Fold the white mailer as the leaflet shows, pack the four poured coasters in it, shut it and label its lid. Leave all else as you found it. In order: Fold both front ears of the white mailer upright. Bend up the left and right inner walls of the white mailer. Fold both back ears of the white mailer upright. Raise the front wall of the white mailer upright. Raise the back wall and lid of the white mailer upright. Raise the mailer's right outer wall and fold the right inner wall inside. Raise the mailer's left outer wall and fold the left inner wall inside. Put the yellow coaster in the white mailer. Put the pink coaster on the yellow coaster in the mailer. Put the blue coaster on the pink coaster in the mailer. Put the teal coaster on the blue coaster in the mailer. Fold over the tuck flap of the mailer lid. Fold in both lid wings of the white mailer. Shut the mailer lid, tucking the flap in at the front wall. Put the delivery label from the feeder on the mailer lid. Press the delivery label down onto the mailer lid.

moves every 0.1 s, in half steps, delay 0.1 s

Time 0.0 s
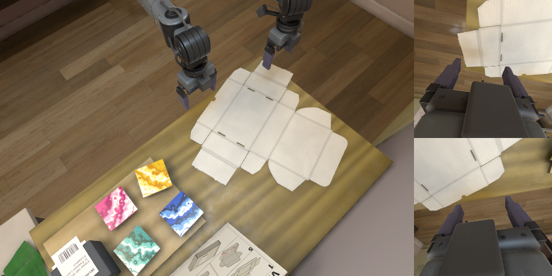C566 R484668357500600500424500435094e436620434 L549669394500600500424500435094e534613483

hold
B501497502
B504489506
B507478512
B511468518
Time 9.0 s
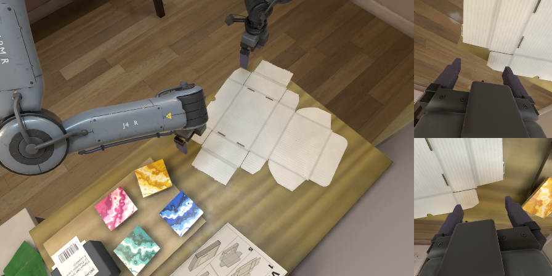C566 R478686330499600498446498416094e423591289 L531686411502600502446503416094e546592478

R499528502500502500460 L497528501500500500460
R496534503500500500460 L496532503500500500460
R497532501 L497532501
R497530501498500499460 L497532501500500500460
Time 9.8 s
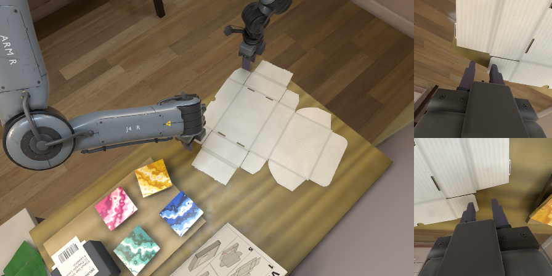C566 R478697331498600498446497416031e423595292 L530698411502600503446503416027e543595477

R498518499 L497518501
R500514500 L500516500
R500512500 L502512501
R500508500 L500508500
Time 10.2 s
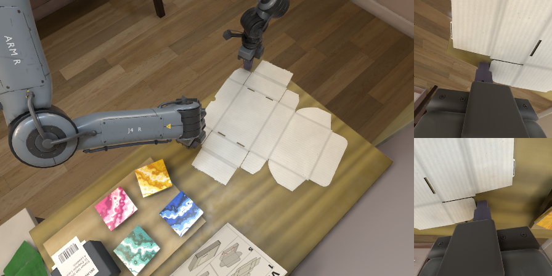C566 R477702331498600498446497416000e423596294 L529702412501600503446503416000e541597476

hold
hold
R503506506 L497506494
R507504513 L493504487
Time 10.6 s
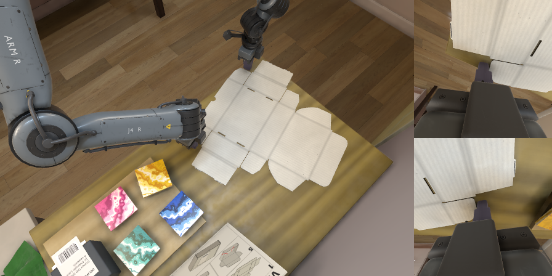C566 R477702331498600498446497416000e423596294 L529702412501600502446503416000e541597477

R510502516 L492502485
R511500517 L490500481496500503500
R506490510504500497500e502494492 L493490487496500503500
R508476511507500495500 L491476486493502505500e511490506
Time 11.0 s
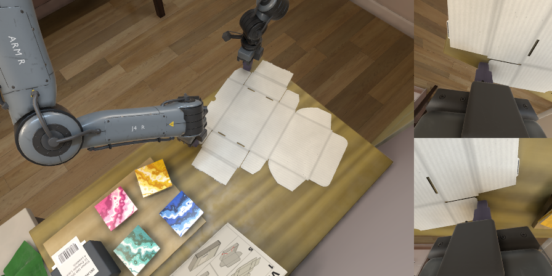C566 R478702332498600497446496416000e424597295 L529702411502600503447503416000e541598475

R512460515507500495500 L490460481493502505500e512484506
R515456519507500495500 L488456480493500505500e508488506
R505470507 L497470494e507490513
R493494492 L504494509e504490518
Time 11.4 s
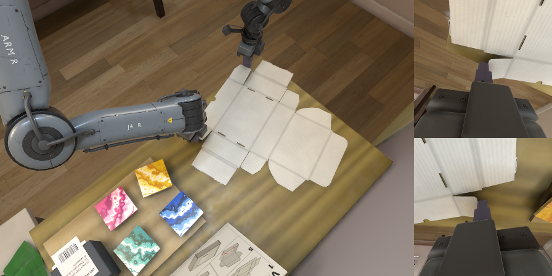C566 R479694334500600500446500416000e423595292 L528694409499600500446499416000e543595477

R487526482 L511526517
R490546484 L511546517
R496540495 L503540508
R503520506 L496520495
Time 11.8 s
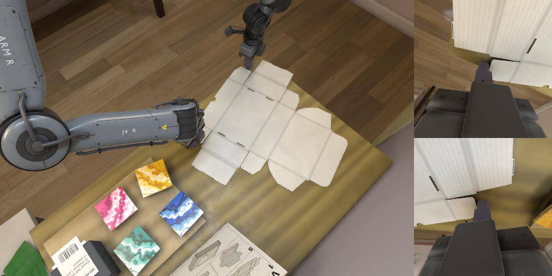C566 R477700331501600501445501416000e421594292 L530700412499600499446498416000e543595479

R508506511501500498500 L493506487497500501500
R510496512504500497500 L493496487496500503500
R508482511506500497500 L493482487494500503500
R510470515509500496500 L490470484491500504500
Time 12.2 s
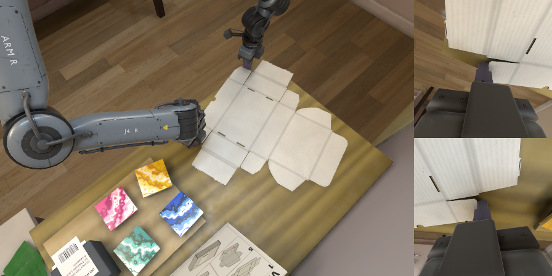C566 R478701333502600503446503416000e421596293 L528701410498600497446496416000e542596478

R514462521511500492500 L487462477487500507500
R518458530515500488500 L482458470484500510500
R524460540520500488500 L476460460480500512500
R530468547520500488500 L469466452479500514500
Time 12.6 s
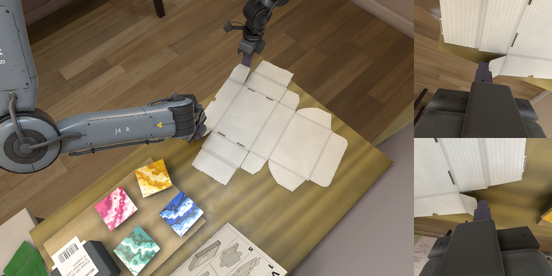C566 R481693336508599511446514417000e418593290 L526693406492599488446486417000e543593482

R532478551518500487500 L465478450483500511500e500502496
R533488553517500489500 L466488448484500510500e498508486
R535504554514500491500e519516515 L467504447486500509500
R534518552509500496500 L468518449492500507500
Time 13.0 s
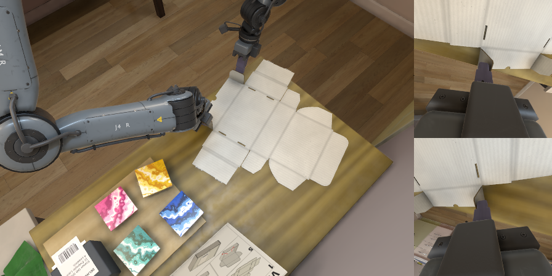C566 R488689348516596524448529420000e418594291 L519689395484596475448471420000e543594482

R529532544501500498500 L470532455499500502500
R523540534495500502500 L476540465505500496500
R515540524492500507500 L484540478508500493500
R509534514490500506500 L491534486510500494500
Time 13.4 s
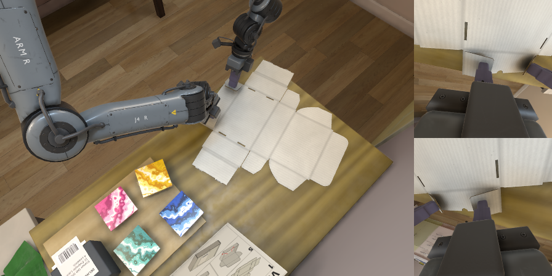C566 R494696357515596524448529419000e425600298 L513696386484596476448471419000e539600473

R503520506494500503500 L497520494
R498504499 L500502500
R495478493497500501500 L505478507501500498500
R490454484496502503500 L510456516504500497500
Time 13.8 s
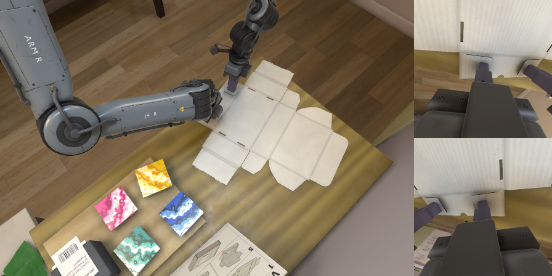C566 R494699358513597520448524418000e429602301 L512699385486597480448475418000e537602468

R485446472494500503500 L518446525506500497500
R478448464493500505500e492474469 L524448533507500495500e524476519
R475448462493500505500 L525450538507500495500e526474520
R478452459493500505500 L530450538507500495500
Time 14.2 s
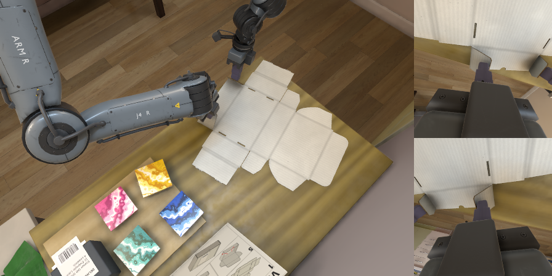C566 R491687351510598516446519418000e427598296 L516687391490598484447481418000e541599472

R487466443493500505500 L549466537509500496500
R498484422493500505500 L570484534508500497500
R502504411494500503500 L579504535506500497500
R498520413495500506500 L580518537507500495500
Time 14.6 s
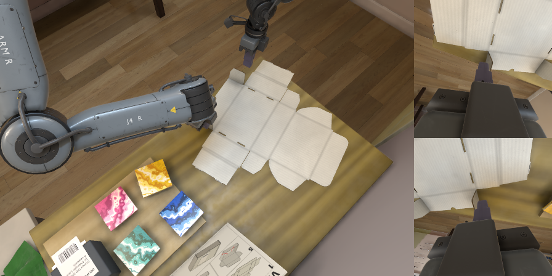C566 R489681337507599510446512417000e424593290 L528681399493599489446487417000e546593477

R495528414493500505500 L576528540507500495500
R500530414493500505500 L580530537507500495500
R499536416493500505500 L576536535509500496500
R501540417490500506500e512492495 L575540533510500494500e510492489
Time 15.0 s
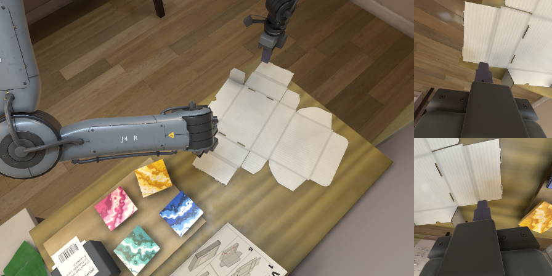C566 R488687318503600505446506416000e423589287 L546687407496600495446494416000e548589480

R501542421490500506500e519496499 L572542531510500494500e508494484
R503540429490500506500e520500501 L566540530508500493500e505500482
R499526454494500503500 L541526517505500496500
L514510507
